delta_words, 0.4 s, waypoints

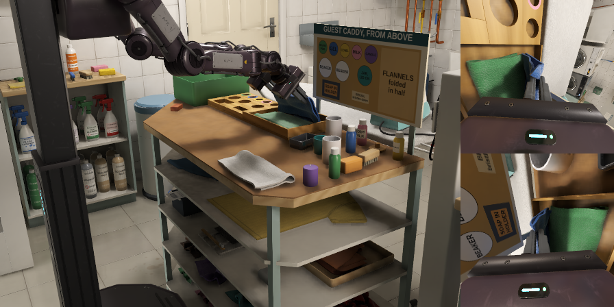R 243 413 1668, 62 71 33, -62 71 -34, 5. L 161 414 1821, 62 71 34, 62 -71 33, 7. Base. Camera 528, -1 34 94, 100 4 0

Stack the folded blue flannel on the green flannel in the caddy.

R left 23 down 4 near 13 tipaway 0 close 5 L left 23 down 5 near 12 tipnear 1 tipleft 1 close 2 B500500500
